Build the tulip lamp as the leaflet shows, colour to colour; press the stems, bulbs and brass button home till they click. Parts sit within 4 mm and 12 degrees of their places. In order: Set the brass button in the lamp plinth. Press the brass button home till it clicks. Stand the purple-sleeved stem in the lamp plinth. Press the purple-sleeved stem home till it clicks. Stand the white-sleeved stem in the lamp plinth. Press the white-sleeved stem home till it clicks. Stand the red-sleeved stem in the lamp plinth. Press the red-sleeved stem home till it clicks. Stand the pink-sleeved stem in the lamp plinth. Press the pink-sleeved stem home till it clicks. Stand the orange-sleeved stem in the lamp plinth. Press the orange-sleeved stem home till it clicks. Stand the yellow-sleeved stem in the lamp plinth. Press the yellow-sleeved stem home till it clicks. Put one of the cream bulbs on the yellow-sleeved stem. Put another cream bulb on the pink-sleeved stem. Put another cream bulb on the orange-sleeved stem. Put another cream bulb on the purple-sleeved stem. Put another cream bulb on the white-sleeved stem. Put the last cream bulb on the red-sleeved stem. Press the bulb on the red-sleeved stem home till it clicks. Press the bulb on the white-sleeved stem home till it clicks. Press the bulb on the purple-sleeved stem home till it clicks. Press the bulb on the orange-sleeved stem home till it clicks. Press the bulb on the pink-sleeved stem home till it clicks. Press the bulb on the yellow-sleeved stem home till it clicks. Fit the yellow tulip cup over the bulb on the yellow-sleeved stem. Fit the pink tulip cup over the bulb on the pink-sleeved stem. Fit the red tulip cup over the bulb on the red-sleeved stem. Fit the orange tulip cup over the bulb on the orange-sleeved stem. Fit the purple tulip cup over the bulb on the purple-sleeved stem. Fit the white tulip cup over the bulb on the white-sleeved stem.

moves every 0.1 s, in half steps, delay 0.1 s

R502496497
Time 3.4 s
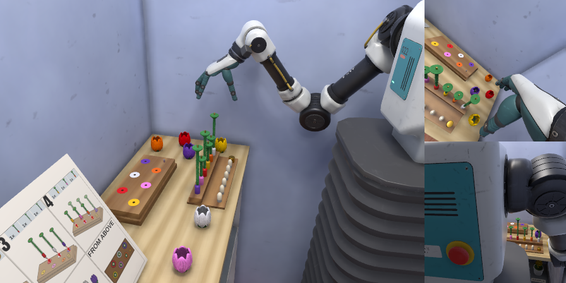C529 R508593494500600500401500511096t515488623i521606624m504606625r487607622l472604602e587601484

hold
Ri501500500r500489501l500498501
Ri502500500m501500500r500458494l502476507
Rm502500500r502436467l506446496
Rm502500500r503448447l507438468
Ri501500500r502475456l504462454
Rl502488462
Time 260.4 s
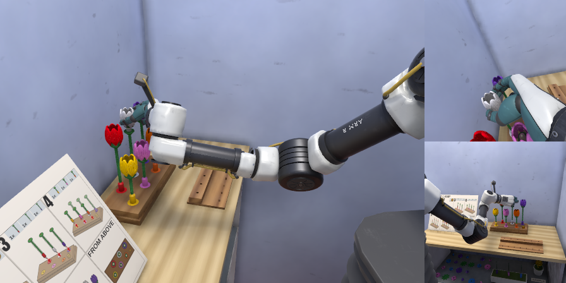C529 R448593448418548533534494594035t515521625i524571626m507571625r490541563l478539557e554596396

hold
Rr500500501
Rl501500501
R501500498
R501506498t499501500
R502510497
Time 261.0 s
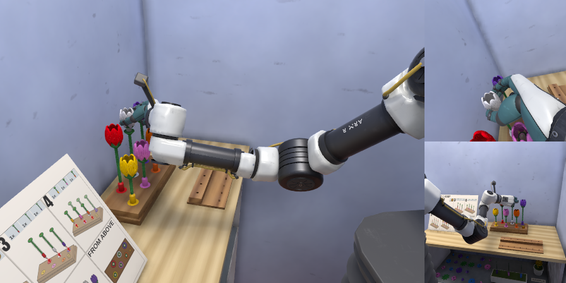C529 R448594448418548533534494594035t515521625i524571626m507571625r490541564l479539558e554596396

R502512497
R501508498
R501502498
hold
hold
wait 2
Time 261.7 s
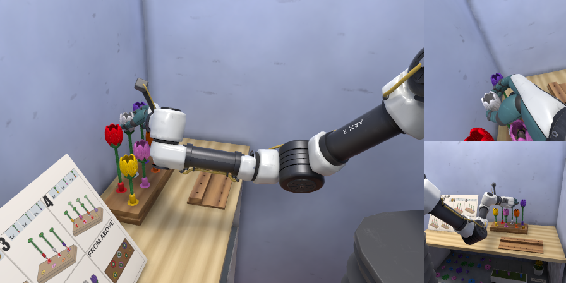C529 R448596448418548533534494594036t515520625i524571626m507571625r490541564l479539558e554596396

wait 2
Rt500501500i500500499
Rt500501500i500500499m499500500
Rt500498500i500502500m500502500
Rt500496500i500504501m500504500
Rt500492500i500509501m501508500
Rt500484499i500517500m500517500r500500501l500500501
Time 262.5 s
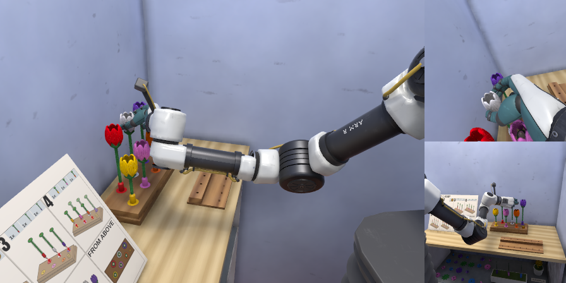C529 R448596448418548533534494594040t515519625i524573626m506573625r490541564l479539558e554596396

Rt500487499
R502494497
Rr500500501l500500501
hold
R503492500
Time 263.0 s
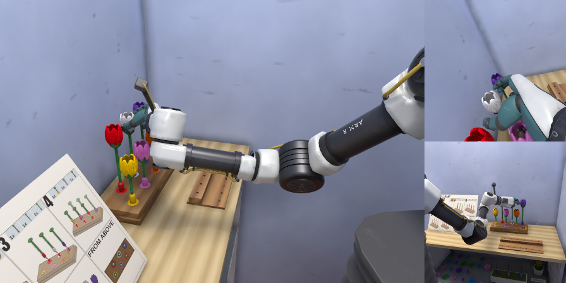C529 R448596448418548533534494594071t515504624i524590626m506590625r490541566l479539559e554596396

R503480500
R501464498
R502448497
R502442497502500497500
R504446495505500486500
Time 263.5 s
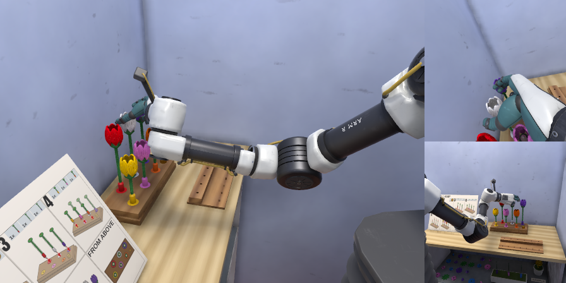C529 R448589448418548533534494594072t515503624i524590626m506590625r490541566l479539560e553595397

R506454492508500476500
R512462487511500468500
R519470481512498464500
R525476479510498463500
R528480476510500463500
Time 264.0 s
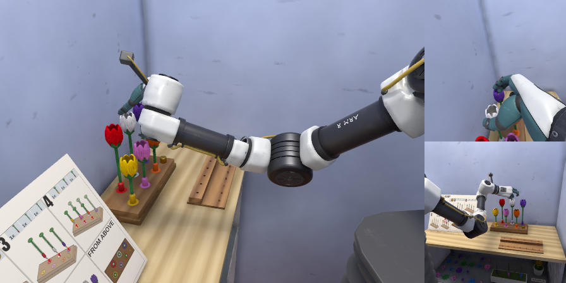C529 R451580446432563537530479593072t515503624i524590626m506590625r490541566l479539560e548592396

R529486477510500466500
R529488474510500466500
R529488474510498463500
R529488474510498463500
R531490475510498463500
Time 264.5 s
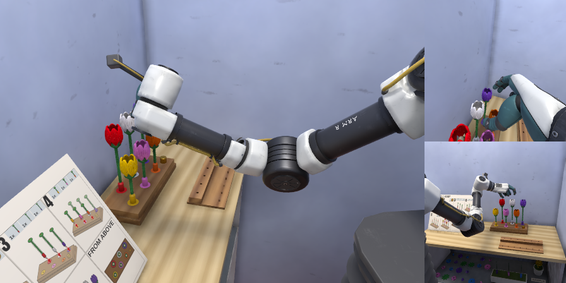C529 R459578440454578543519462590072t515503624i524590626m506590625r490541566l479539560e545592392

R531492475510500466500
R532490474510500466500
R530492473510498463500
R530492473510498463500
R531494475509500464500
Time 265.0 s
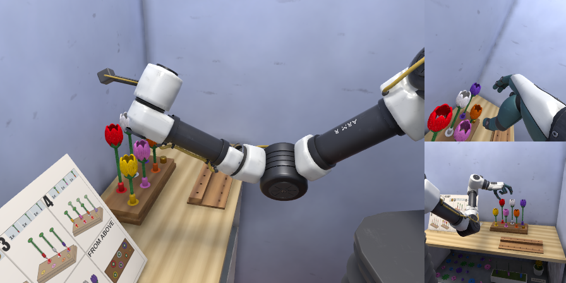C529 R467577434480585550504450587072t515503624i524590626m506590625r490541566l479539560e542593386

R529492477509500467500
R524494481507500473500
R518494486504498481500
R512496491502500487500
R506496495502500494500
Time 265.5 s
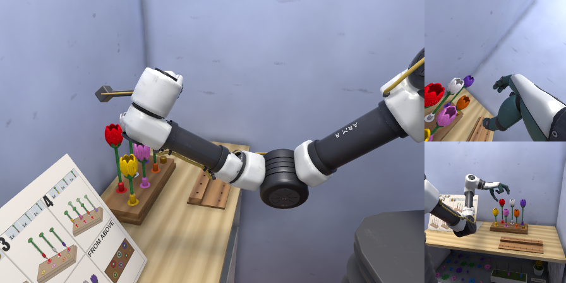C529 R474576430500584555491445583072t515503624i524590626m506590625r490541566l479539560e542595382

hold
hold
hold
hold
hold
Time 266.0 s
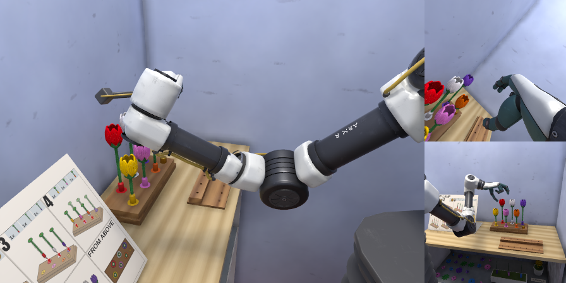C529 R474576430502583556490445583072t515503624i524590626m506590625r490541566l479539560e541595381

hold
hold
hold
hold
hold
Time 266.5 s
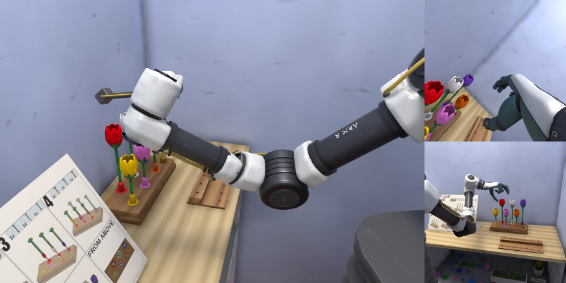C529 R474576430502583555490445583072t515503624i524590626m506590625r490541566l479539560e541595381

done
